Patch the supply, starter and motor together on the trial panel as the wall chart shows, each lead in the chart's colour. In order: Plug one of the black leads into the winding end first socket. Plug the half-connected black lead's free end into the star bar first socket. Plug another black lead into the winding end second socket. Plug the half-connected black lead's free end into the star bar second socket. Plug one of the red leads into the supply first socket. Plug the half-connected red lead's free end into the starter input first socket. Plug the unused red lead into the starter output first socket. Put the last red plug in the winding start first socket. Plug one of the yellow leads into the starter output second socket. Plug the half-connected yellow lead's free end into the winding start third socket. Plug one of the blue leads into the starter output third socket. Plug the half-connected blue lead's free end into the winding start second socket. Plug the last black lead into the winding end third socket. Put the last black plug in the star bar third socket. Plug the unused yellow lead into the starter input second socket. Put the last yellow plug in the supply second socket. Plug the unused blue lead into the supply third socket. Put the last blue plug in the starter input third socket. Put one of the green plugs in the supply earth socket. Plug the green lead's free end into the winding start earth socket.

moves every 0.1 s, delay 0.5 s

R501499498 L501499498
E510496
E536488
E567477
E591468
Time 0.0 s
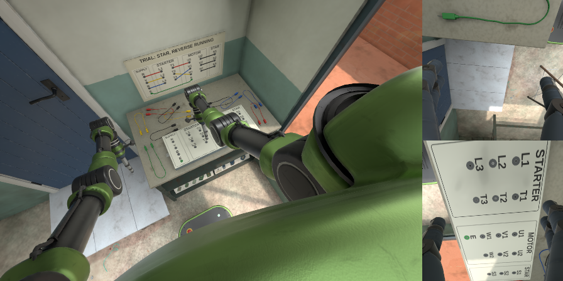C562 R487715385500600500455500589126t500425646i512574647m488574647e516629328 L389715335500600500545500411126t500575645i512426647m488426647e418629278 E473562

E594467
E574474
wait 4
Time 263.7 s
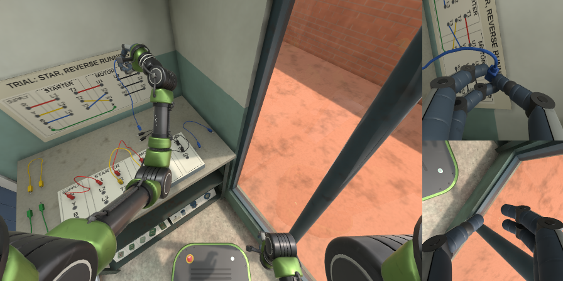C553 R557714273506590543516457589023t500479645i512520647m488520646e559634181 L415584412419533549495414550000t500508643i512487648m488504643e454633307 E500553

hold
hold
hold
hold
hold
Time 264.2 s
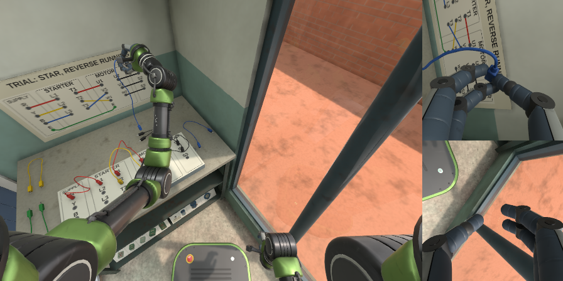C553 R557714273506590543516457589023t500479645i512520647m488520646e559634181 L415584412419533549495414550000t500508643i512487648m488504643e454633307 E500553

hold
hold
hold
hold
hold
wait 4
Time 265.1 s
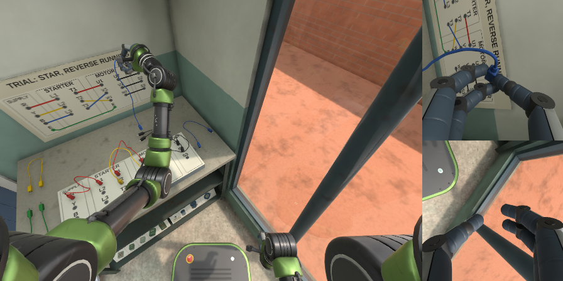C553 R557714273506590543516457589023t500479645i512520647m488520646e559634181 L415584412419533549495414550000t500508643i512487648m488504643e454633307 E500553

hold
hold
hold
Lt500488494
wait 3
Lt500485492i500517493m500507496
Lt500482490i500520492m500510495
Lt500481489i500521491m500511494
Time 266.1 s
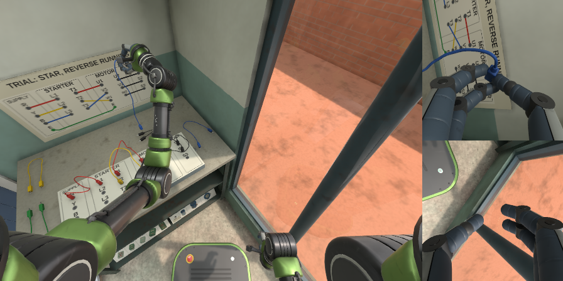C553 R557714273506590543516457589023t500479645i512520647m488520646e559634181 L415584412419533549495414550000t500508643i512487648m488504643e454633307 E500553

hold
Li500522490
Lt500485492i500520491m500508495
Lt500490496i500516494m500504498
hold
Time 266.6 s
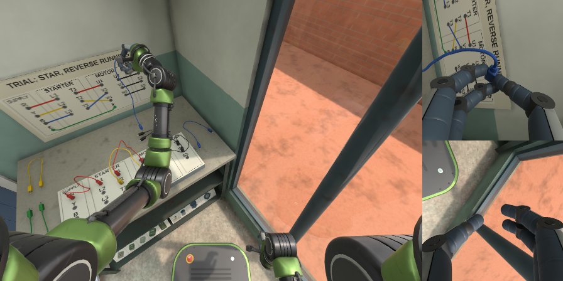C553 R557714273506590543516457589023t500479645i512520647m488520646e559634181 L415584412419533549495414550000t500507642i512486648m488504643e454633307 E500553

Lt500486493i500518492m500506496
Lt500483490i500521491m500509494
Lt500481489i500522490m500511493
Lt500487493i500518492m500507496
Lt500490496i500516494m500504498
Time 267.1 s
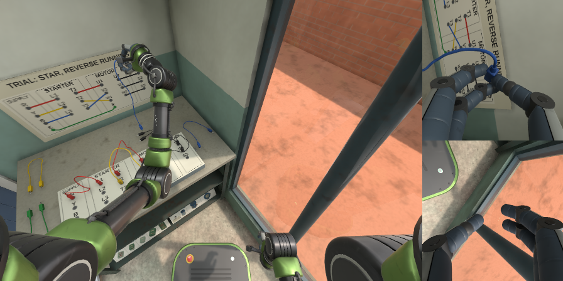C553 R557714273506590543516457589023t500479645i512520647m488520646e559634181 L415584412419533549495414550000t500507642i512486648m488504643e454633307 E500553

hold
Lt500488494i500518493m500506497
Lt500489495i500516494m500505498
hold
Lt500489494i500517493m500505497
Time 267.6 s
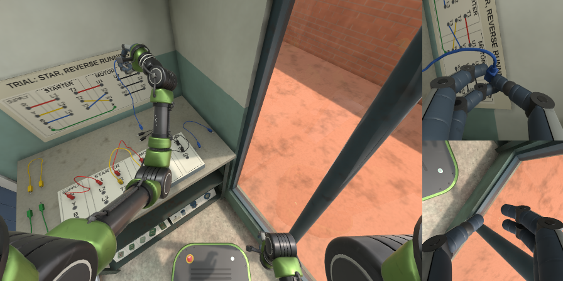C553 R557714273506590543516457589023t500479645i512520647m488520646e559634181 L415584412419533549495414550000t500507642i512486648m488504643e454633307 E500553

Lt500485492i500520491m500508495
Lt500482490i500522490m500510494
Lt500482490i500523490m500511494
Lt500485492i500520491m500508495
Lt500490495i500517493m500504497
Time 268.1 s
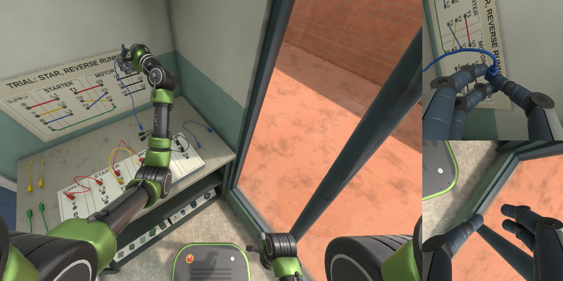C553 R557714273506590543516457589023t500479645i512520647m488520646e559634181 L415584412419533549495414550000t500507643i512486648m488504644e454633307 E500553

hold
hold
Lt500488494i500519492m500507497
Lt500486493i500520492m500508496
Lt500490495i500517493m500505498
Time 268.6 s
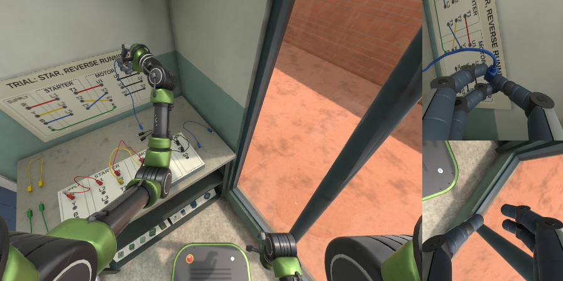C553 R557714273506590543516457589023t500479645i512520647m488520646e559634181 L415584412419533549495414550000t500506642i512486648m488504643e454633307 E500553

Lt500488494i500519492m500507497
Lt500485492i500521491m500509495
Lt500482490i500523489m500511493
hold
Lt500483491m500510494
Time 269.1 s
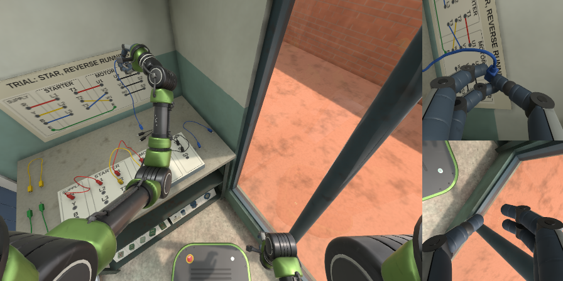C553 R557714273506590543516457589023t500479645i512520647m488520646e559634181 L415584412419533549495414550000t500507642i512486648m488504643e454633307 E500553

Lt500488494i500519492m500505497
Lt500490496i500517493m500504498
hold
hold
hold
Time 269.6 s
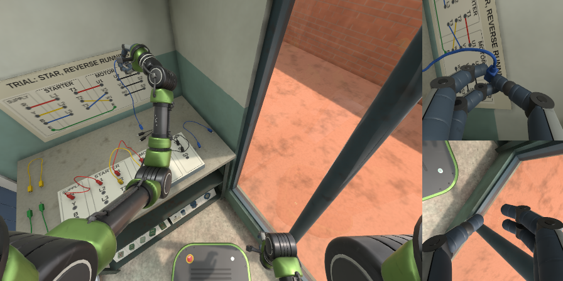C553 R557714273506590543516457589023t500479645i512520647m488520646e559634181 L415584412419533549495414550000t500506642i512486648m488505643e454633307 E500553

hold
hold
hold
hold
hold
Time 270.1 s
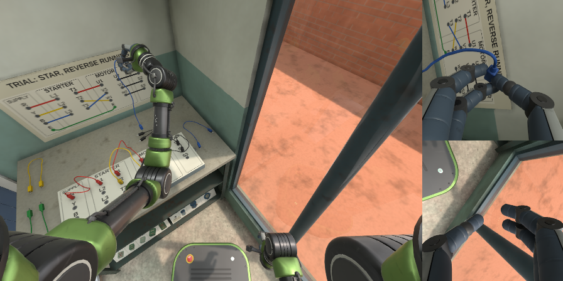C553 R557714273506590543516457589023t500479645i512520647m488520646e559634181 L415584412419533549495414550000t500507643i512486648m488504643e454633307 E500553

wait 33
L498498498
L489496495501499501500
L477494491502498502500
L461494487502496503500
L447494483502494503500
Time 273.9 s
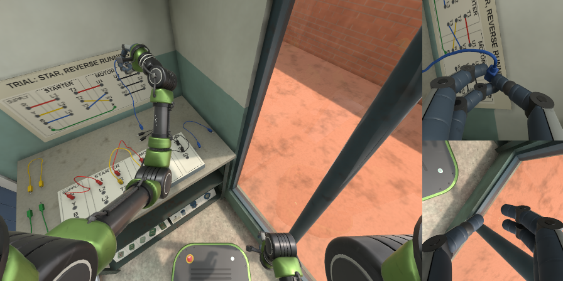C553 R557714273506590543516457589023t500479645i512520647m488520646e559634181 L415584412419533549495414550000t500507643i512486648m488504643e454633307 E500553

L434496481501492503500
L425499480500490502500
L420502479499488501500
L419506478498487500500
L420511475497487499500
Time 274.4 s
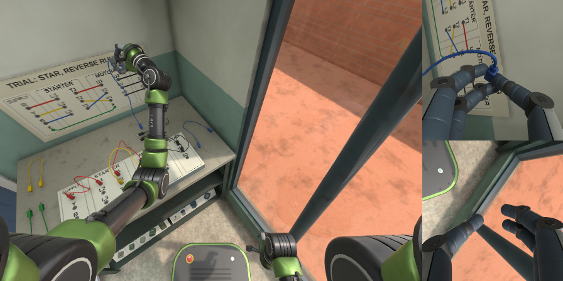C553 R557714273506590543516457589023t500479645i512520647m488520646e559634181 L406582409417530547496413548000t500507643i512486648m488504643e449634306 E500553

L421516473495487498500
L424523470494488498500
L428529468494488497500
L433537466493489497500
L438543463492489496500
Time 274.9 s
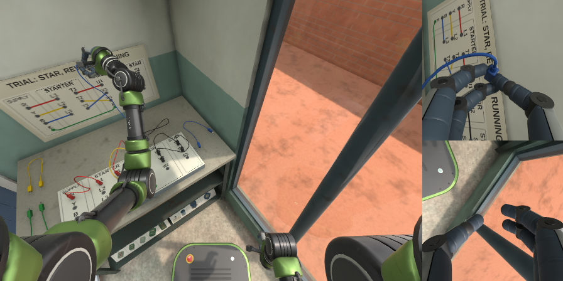C553 R557714273506590543516457589023t500479645i512520647m488520646e559634181 L379583402411529535490413548000t500507643i512486648m488504643e440635306 E500553

L445549459491489496500
L452553456490488495500
L459554451490487494500
L466554447489485493500
L478552441488482493500
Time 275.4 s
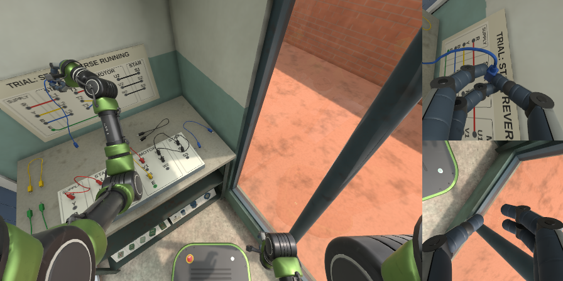C553 R557714273506590543516457589023t500479645i512520647m488520646e559634181 L351594390408535519480417553000t500507643i512486648m488504643e429636302 E500553

L493549438486480493500
L515545440485481495500t500488494i500518493m500506497
L536541446485485497500t500485491i500520491m500509495
L555538454485491500500t500482489i500523489m500511493
L567535461486496502500t500479487i500526488m500513492
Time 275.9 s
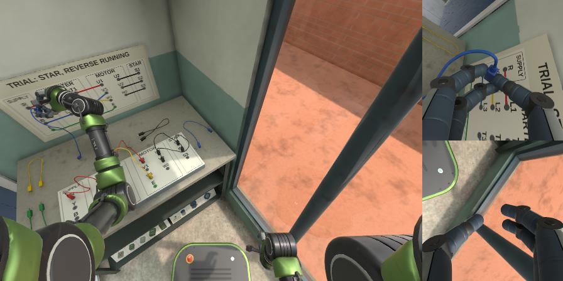C553 R557714273506590543516457589023t500479645i512520647m488520646e559634181 L334614372410543498465427558000t500507643i512486648m488504643e424641294 E500553

L573533465486502503500t500478486i500528486m500515491
L575531467487507505500t500475484i500531484m500517489
L576530466488511505500t500476484
L576528464488515506500
L575525461489518506500m500515490
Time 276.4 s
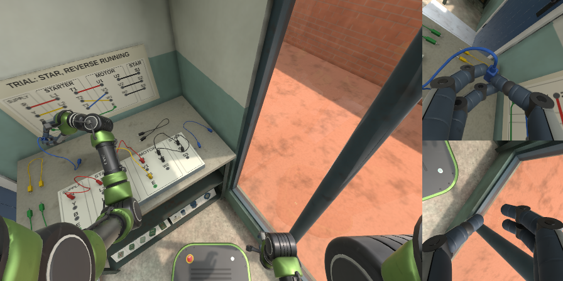C553 R557714273506590543516457589023t500479645i512520647m488520646e559634181 L342632351414544472449441562000t500506642i512486648m488504643e429648283 E500553

L574523457489522505500
L572520452489526504500
L569520449490529501500
L563526449491529492500
L556533453493527482500
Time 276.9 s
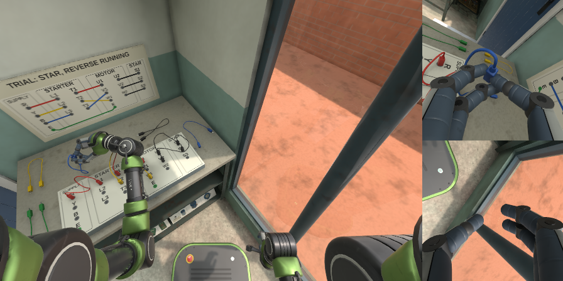C553 R557714273506590543516457589023t500479645i512520647m488520646e559634181 L370644339409534476461449577000t500506641i512486648m488506642e443657260 E500553

L544539468495520474500
L533542484498511470500
L523537498499504472500
L517530505500500476500
L511519506500499484500
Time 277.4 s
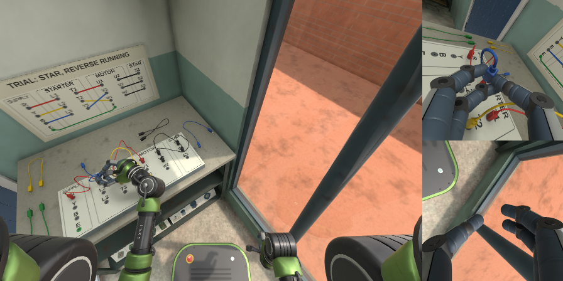C553 R557714273506590543516457589023t500479645i512520647m488520646e559634182 L397653322405532504491460591000t500506641i512486648m488506642e445656222 E500553

Lt500478487i500530485m500514491
Lt500483491i500525488m500509494
Lt500489495i500521491m500505497
Lt500492497i500518493m500503499
hold
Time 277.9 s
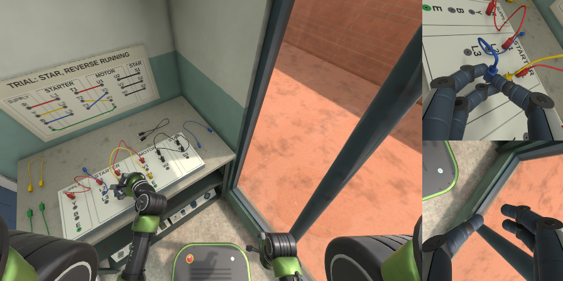C553 R557714273506590543516457589023t500479645i512520647m488520646e559634182 L408668317423562514490465593000t500506641i512486648m488506642e441651207 E500553

Lt500491496
hold
hold
L499501501
hold
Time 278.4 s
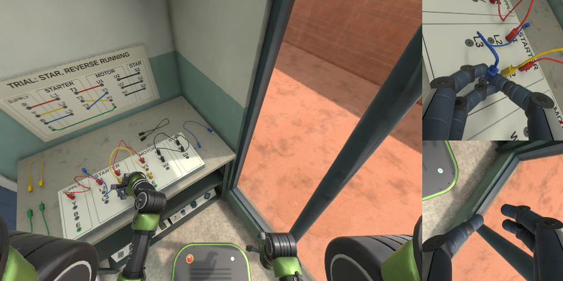C553 R557714273506590543516457589023t500479645i512520647m488520646e559634182 L409669317426566514487466593000t500507643i512486648m488504644e442651209 E500553

hold
hold
hold
L501501501497497500500
L501502502494493501500
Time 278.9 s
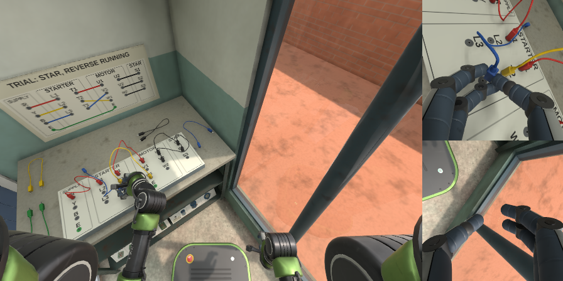C553 R557714273506590543516457589023t500479645i512520647m488520646e559634182 L409670318426566514487466593000t500507643i512486648m488504644e442651209 E500553

L501504504492490502500
L500504504491489502500
L500505505491489502500
L500504504491488502500
L500505504491488502500
L500504504491489501500
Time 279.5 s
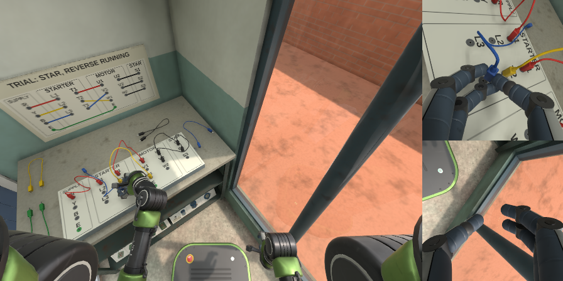C553 R557714273506590543516457589023t500479645i512520647m488520646e559634182 L409670318426566509484469594000t500507643i512486648m488504644e442652211 E500553

L500505503493492501500
L500505501
L500507500
L500507500500499500500
L500508500
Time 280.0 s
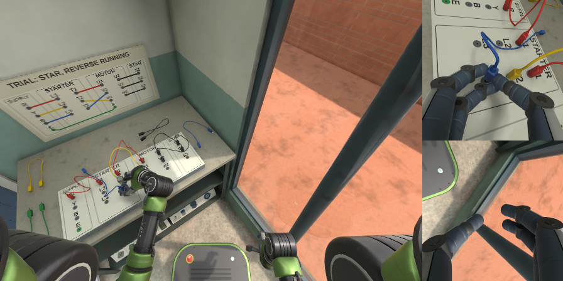C553 R557714273506590543516457589023t500479645i512520647m488520646e559634182 L409672319424564490470479593000t500507643i512486648m488504644e443656223 E500553

L500508500
L499509500
L498510500t500487493i500520491m500507495
L497512500t500484491i500522490m500509494
L496512500t500481489i500525488m500512492
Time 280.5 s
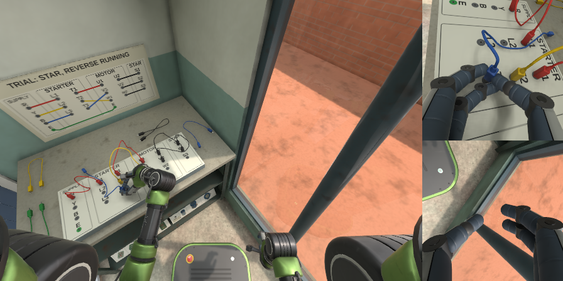C553 R557714273506590543516457589023t500479645i512520647m488520646e559634182 L409674319424563483465483592000t500507643i512486648m488504644e444657229 E500553

L496512499t500479487i500527486m500513491
L496513499t500477486i500530485m500515490
L497511499t500476485i500531484m500516490
L497512499i500531483
Li500531484
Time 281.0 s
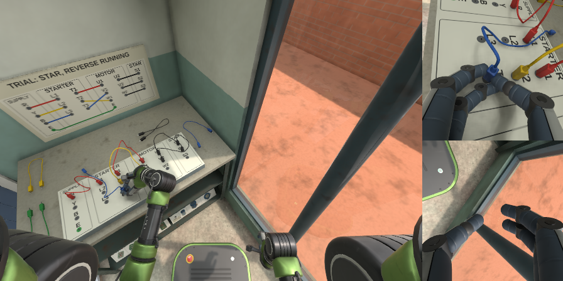C553 R557714273506590543516457589023t500479645i512520647m488520646e558634182 L409677320424562483465483592000t500506642i512486648m488505643e444657229 E500553

L497511499
hold
hold
L499506499t500488493i500517493m500508495
L501503499t500501500i500501500m500501500
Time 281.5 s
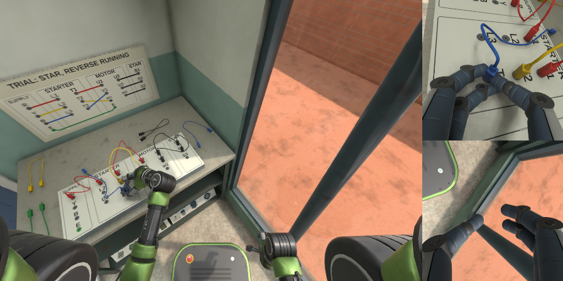C552 R556715273506590543516457589023t500479645i512520647m488520646e558635182 L408678320423562483465483592000t500505641i512486648m488506642e443657229 E500553

L501502499t500501500i500499500m500499500
Lt500502500i500497500m500498500
L501501500t500502500i500496500m500496500
Lt500508501i500493499m500485502
L501499500t500509503i500495499m500480504
L500497500t500509504i500499499m500479505
L501495500m500479505
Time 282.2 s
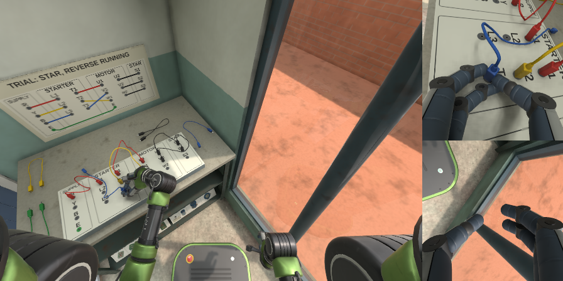C553 R557714273506590543516457589023t500479645i512520647m488520646e558634182 L409678319424562483465483592000t500508642i512485648m488506643e444657229 E500553

L502493499t500503501m500480505
L506488500m500481504
L509484500501500499500m500486503
L512479496506499492500m500496501
L511475493511496484500m500505500
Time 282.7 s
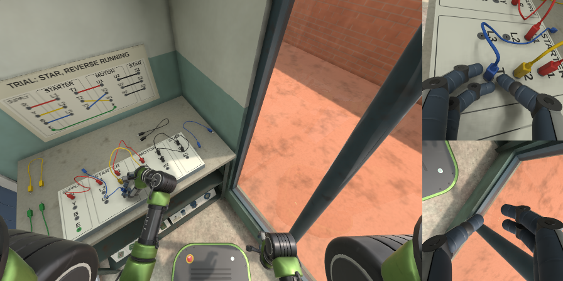C553 R557714273506590543516457589023t500479645i512520647m488520646e559634182 L409678320424563483465483592013t500517644i512479647m488495642e444657229 E500553

L501470500515488477500m500508499
L488465513516478473500t500501501
L471459528514470471500
L460453536512467471500
L459449535507468472500
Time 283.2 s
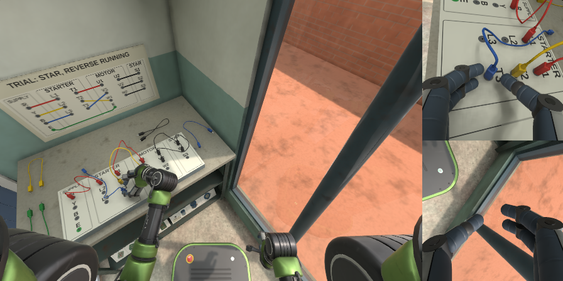C553 R557714273506590543516457589023t500479645i512520647m488520646e559634181 L412673319427566484464482592026t500519645i512480647m488473648e443657229 E500553

L469449528504472474500
L498462513501482483500
L524477501501491494500
L528480498503494506500
L517476501506493514500
